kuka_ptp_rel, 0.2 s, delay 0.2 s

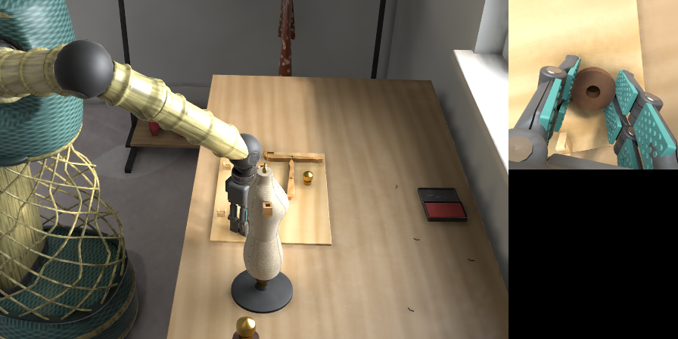R joints 121 32 30 102 114 47 67, 748 -245 28, 0 0 -100, -35 -94 0, 38. Torso joints 576. Base. Camera 1039 -1628 1220, -15 80 -58, 98 20 1

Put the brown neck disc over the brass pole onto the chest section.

PTP_REL {A1 3.67, A2 2.04, A3 0.19, A4 1.33, A5 1.16, A6 2.81, A7 -1.38}
GRIP(28.2)
